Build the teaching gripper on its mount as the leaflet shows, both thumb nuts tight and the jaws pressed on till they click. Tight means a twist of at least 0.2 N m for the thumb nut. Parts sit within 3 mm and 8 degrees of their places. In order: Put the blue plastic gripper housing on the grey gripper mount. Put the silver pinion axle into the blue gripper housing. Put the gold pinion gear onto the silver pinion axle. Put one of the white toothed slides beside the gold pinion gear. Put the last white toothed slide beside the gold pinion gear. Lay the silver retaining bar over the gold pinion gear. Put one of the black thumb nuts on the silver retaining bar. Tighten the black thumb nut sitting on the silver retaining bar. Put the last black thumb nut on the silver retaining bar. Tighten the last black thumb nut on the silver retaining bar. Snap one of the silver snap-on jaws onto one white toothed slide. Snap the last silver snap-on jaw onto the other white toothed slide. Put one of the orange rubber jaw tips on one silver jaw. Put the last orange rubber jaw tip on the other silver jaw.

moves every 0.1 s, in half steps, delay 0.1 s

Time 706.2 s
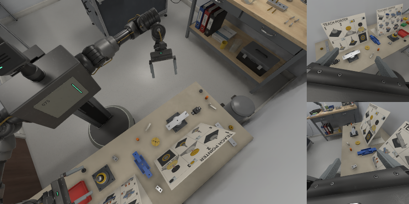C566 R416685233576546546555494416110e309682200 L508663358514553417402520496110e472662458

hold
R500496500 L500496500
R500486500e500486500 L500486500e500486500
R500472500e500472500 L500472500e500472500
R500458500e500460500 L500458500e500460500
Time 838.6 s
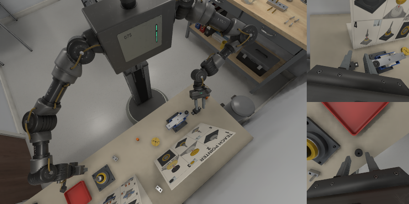C566 R378743239500600500401500489044e364653294 L567719331515571431402500480035e616648411

hold
hold
R500508498
R500520496
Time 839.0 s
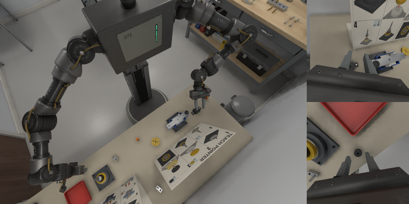C566 R378743239500600500401500489044e364653294 L567719331515571431402500480035e616648411

R500526496
R500526496
R498522498
R498518498
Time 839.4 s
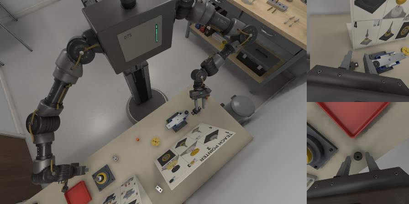C566 R378748239500600500401500489044e366655293 L567719331514571431402500480035e616648411

R500510500
hold
hold
R500500500500500500460
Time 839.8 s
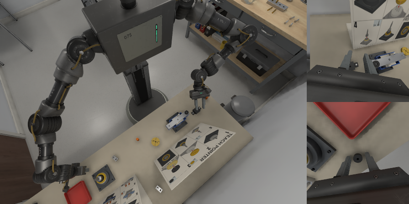C566 R377750238500600500401500489044e368656293 L567719331514571431402500480035e616648411

R500500500500500500460
R500500500500500500460
hold
hold
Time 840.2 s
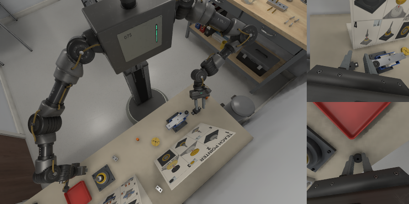C566 R377750238500600500401500489023e368656293 L567719331514571431402500480035e616648411

hold
R508486505500498500500
R521472510500494500500
R542462523500488500500
R565458531500482500500
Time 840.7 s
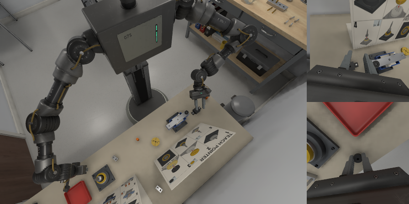C566 R380747240500600499401500486023e366655294 L567719331515571431402500480035e616648411

R584462541500478500500e486480499
R596470547502474500500e495470488
R602478552502472498500e506472479
R604484552502472498500e518482476
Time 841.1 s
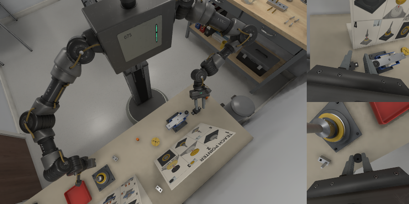C566 R397740248500600499405499470023e363651294 L567719331515571431402500480035e616648411

R607486554502472500500e532486469
R609486554502472500500e541488465
R609486554502472500500e549488462
R606486552500472500500e559486459
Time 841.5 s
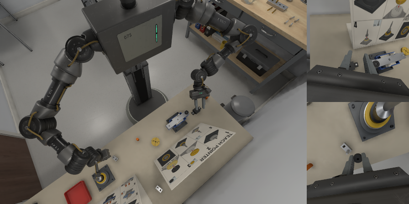C566 R418737259500600499412500452023e368648288 L567719331515571431402500480035e616648411

R606486552500470500500e569484456
R607488554500470500500e581482453 L500500500
R605488554502472500500e587480455
R604486552502472500500e597476456
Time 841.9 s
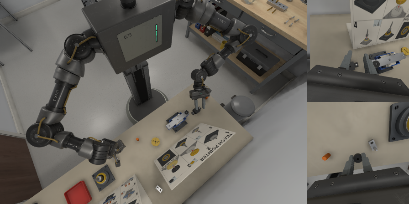C566 R437735268500600499422499437023e382645280 L567719331515571431402500480035e616648411

R604486552502472500500e607470459
R604486552500472500500e618466465
R604486552500472500500e618472475
R604486552500472500500e623476484
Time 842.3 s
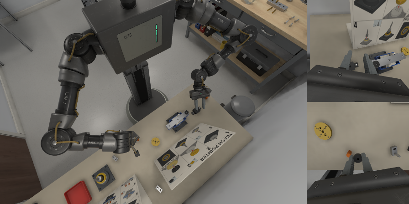C566 R458732278500600500436500423023e403640272 L567719331515571431402500480035e616648411

R607486554500472500500e624478492
R605486554500472500500e623484502
R605486554500472500500e621482510
R602486552500472500500e622476518
